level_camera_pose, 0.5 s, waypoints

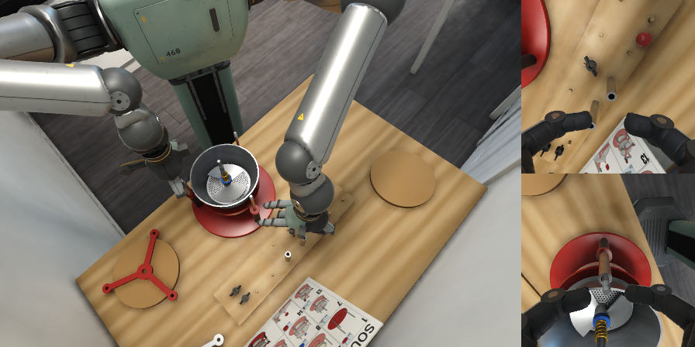R -252 672 312, -3 100 4, -38 -5 92, 29, tips 0 -24 128, 23 101 130, 0 22 131, -23 100 131. L 54 731 199, 0 100 1, 95 0 -31, 28, tips 0 23 129, 23 -102 129, 0 -22 130, -23 -102 129. Base. Camera 873, -6 90 43, 100 7 0
R437668328497600504462495592029t500500500i500500500m500500500r500500500 L514683300500600501595500469028t500500500i500500500m500500500r500500500 B500500500

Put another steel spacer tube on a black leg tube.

R437664328497600504462495592029i500502498r500502498 L514693297499600500595501470028m500499500
